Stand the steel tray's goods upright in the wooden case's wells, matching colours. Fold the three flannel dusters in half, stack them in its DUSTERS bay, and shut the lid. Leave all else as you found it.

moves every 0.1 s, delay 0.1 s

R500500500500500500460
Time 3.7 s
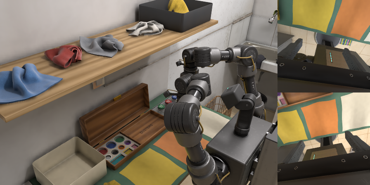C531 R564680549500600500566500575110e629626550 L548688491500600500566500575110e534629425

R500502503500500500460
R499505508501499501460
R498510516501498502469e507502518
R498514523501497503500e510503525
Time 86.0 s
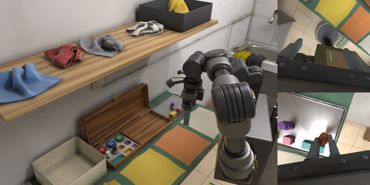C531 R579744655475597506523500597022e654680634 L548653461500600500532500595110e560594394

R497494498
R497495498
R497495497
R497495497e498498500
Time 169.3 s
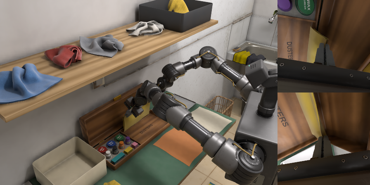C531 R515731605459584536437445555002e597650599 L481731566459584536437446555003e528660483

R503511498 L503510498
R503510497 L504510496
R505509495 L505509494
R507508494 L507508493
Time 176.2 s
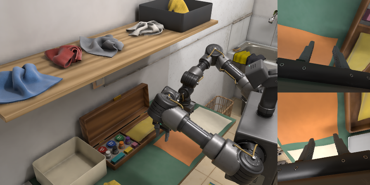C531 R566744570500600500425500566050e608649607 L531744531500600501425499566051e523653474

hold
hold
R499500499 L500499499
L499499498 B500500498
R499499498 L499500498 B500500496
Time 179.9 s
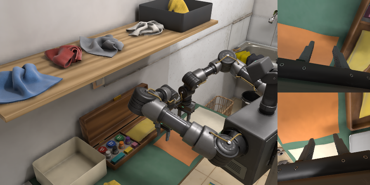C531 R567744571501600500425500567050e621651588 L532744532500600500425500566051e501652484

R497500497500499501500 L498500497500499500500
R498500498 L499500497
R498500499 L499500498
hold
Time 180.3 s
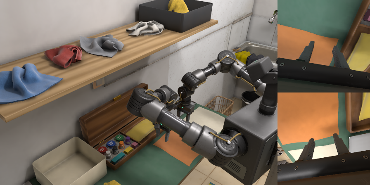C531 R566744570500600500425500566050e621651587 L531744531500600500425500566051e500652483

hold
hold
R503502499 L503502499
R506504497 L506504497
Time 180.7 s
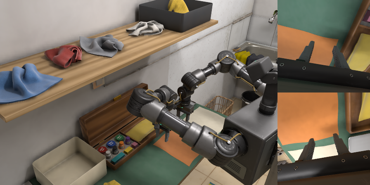C531 R566744570500600500425500566050e621652587 L532744530500600500425500566051e500652483

R509507495 L509507495
R512509494 L512509494
R515512492 L515512493
R518514491 L518514491
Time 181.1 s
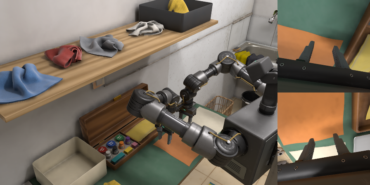C531 R571748567500600500425500566050e622654590 L536748528500600500425500566051e500655485

R520516490 L519516490
R520517489 L519517491
R516517491 L516517492
R512517493 L512517494
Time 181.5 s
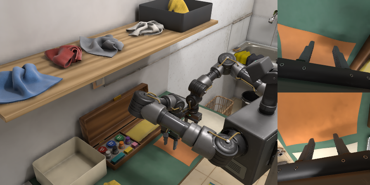C531 R579756563500600500425500566050e624659593 L544756524500600500425500566051e501660490

R508516496 L507516496
R504514498 L504514498
R501511499 L502511499
R500508500 L500508500
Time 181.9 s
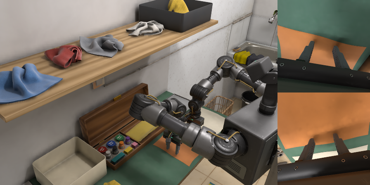C531 R581762562500600500425500566050e624663594 L546762523500600500425500566051e502665492

R501505500 L500504500
hold
hold
hold
R500500500 L500500500
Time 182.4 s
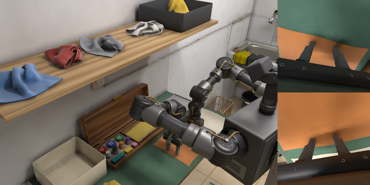C531 R581763562500600500425500566050e624664594 L546763523500600500425500566051e502666493

R500501500 L499501500
R500502500 L500502500
R500502500 L500503500
R500502500 L500503500
R500503500 L500503500
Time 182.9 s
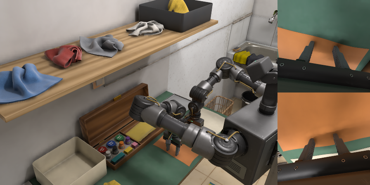C531 R581763562500600500425500566050e624665594 L546763523500600500425500566051e502666493

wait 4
R500502500
hold
hold
R500502500500500500492 L500502500500500500492
hold
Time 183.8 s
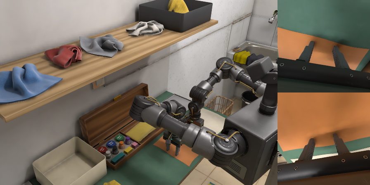C531 R581763562500600500425500566049e624665594 L546763523500600500425500566046e502666493

hold
L500503500
R499503500500500500492 L500503500500500500492
hold
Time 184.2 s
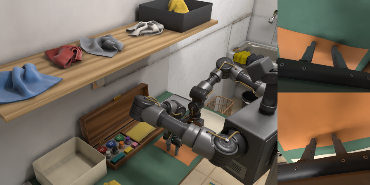C531 R581763562500600500425500566037e624665594 L546763523500600500425500566037e502666493

L499502500
R499502500
R500502500500500500492 L499503500500500500493
hold
hold
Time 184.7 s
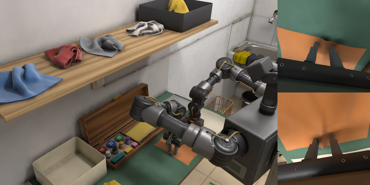C531 R581763562500600500425500566028e623665594 L546763523500600500425500566029e502666493

R499503501
R499503501500500500493 L499502500500500500492
hold
L499503500
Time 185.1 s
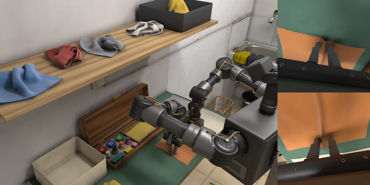C531 R581763562500600500425500566022e623665594 L546763523500600500425500566022e502666493

R500502500
R500502500499500500492 L499503500500500500492
hold
R499503501
hold
R500503501500500500494 L499502500499500500494
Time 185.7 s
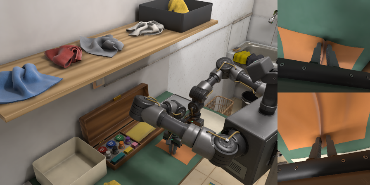C531 R581763562500600500425500566015e623665594 L546763523500600500425500566015e502667493

L499503500
L500503500500500500500
R500502501
L500503500500500500495
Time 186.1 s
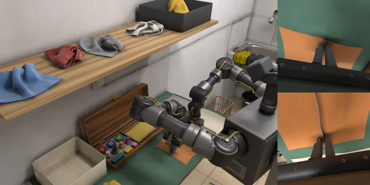C531 R581763562500600500425500566009e623665594 L546763523500600500425500566008e502666493

R500503501500500500495
hold
hold
R499502501
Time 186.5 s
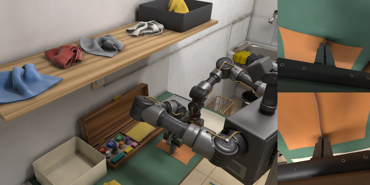C531 R581763562500600500425500566002e624665594 L546763523499600500425500566003e502666493

hold
R499503501500500501490
hold
R499503501500500500500
hold
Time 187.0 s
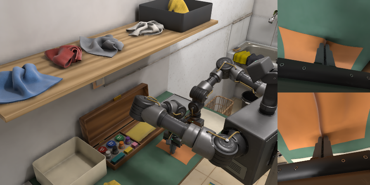C531 R581763562500600500425500566002e624665594 L546763523499600500425499566003e502666493

hold
R499499501 L500499500
R499496501 L500495500
R500491501 L499491500
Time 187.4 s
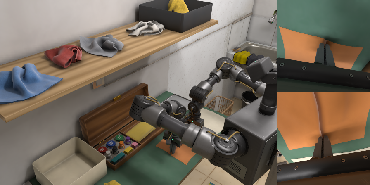C531 R581763562500600500425500566002e624664594 L546763523500600500425500566003e502666493

R500486500501500501500 L500486500
R500482500 L501482500
R500479500 L500480500501500501500
R500476500 L500477500
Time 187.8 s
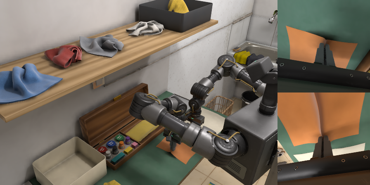C531 R581755562499600501425499566002e625659594 L546755523499600501425499566003e502660491

R500475500500500500500 L500474500
R500473500501500501500 L500472499500500501500
R500472501 L500472500
R500471500e508477496 L500472500
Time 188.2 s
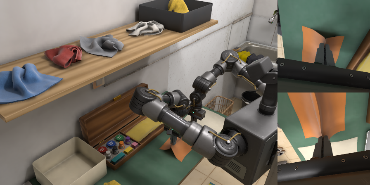C531 R581744562498600502425497566002e628651593 L546744523498600502425498566003e503651488

R500473500500500501500e508477495 L500472500501500500500e504476490
R499474501501500501500e507480496 L499474500501500501500
R498475501e506483496 L498476500
R497479502 L496479502e505480490
